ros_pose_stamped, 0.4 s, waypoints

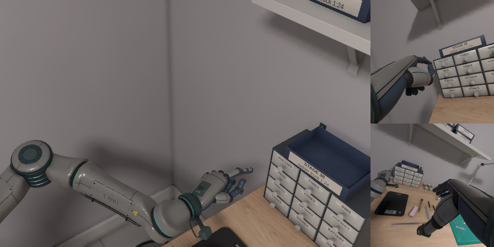R 466 -39 1125, 27 32 -91, 96 2 29, 93, tips 15 -10 122, 21 103 119, 4 105 123, -13 105 119, -28 101 98. L 741 309 939, 77 15 -63, -44 -59 -68, 0, tips 33 -78 95, 29 -111 115, 5 -29 74, -8 -26 68, -19 -28 64. Camera 482 -291 1677, 15 76 -63, 98 -20 0
right_pose: {position: {x: 0.4658, y: -0.0393, z: 1.1245}, orientation: {x: -0.666, y: -0.715, z: -0.212, w: 0.010}}
right_gripper: {position: 0.0931}
right_thumb: {thumb_x: 0.0148, thumb_y: -0.0097, thumb_z: 0.1220}
right_index: {index_x: 0.0213, index_y: 0.1034, index_z: 0.1191}
right_middle: {middle_x: 0.0039, middle_y: 0.1051, middle_z: 0.1229}
right_ring: {ring_x: -0.0126, ring_y: 0.1054, ring_z: 0.1195}
right_little: {little_x: -0.0284, little_y: 0.1015, little_z: 0.0984}
left_pose: {position: {x: 0.7412, y: 0.3087, z: 0.9386}, orientation: {x: -0.820, y: 0.375, z: -0.353, w: 0.250}}
left_gripper: {position: 0.0000}
left_thumb: {thumb_x: 0.0329, thumb_y: -0.0780, thumb_z: 0.0947}
left_index: {index_x: 0.0290, index_y: -0.1105, index_z: 0.1150}
left_middle: {middle_x: 0.0054, middle_y: -0.0291, middle_z: 0.0742}
left_ring: {ring_x: -0.0078, ring_y: -0.0261, ring_z: 0.0684}
left_little: {little_x: -0.0190, little_y: -0.0284, little_z: 0.0641}

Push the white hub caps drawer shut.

right_pose: {position: {x: 0.4655, y: -0.0394, z: 1.1246}, orientation: {x: -0.666, y: -0.715, z: -0.212, w: 0.010}}
left_pose: {position: {x: 0.7146, y: 0.2966, z: 0.9525}, orientation: {x: -0.820, y: 0.375, z: -0.352, w: 0.249}}
left_thumb: {thumb_x: 0.0329, thumb_y: -0.0779, thumb_z: 0.0946}
left_index: {index_x: 0.0292, index_y: -0.1107, index_z: 0.1150}
left_middle: {middle_x: 0.0054, middle_y: -0.0289, middle_z: 0.0749}
left_ring: {ring_x: -0.0082, ring_y: -0.0259, ring_z: 0.0689}
left_little: {little_x: -0.0186, little_y: -0.0283, little_z: 0.0645}
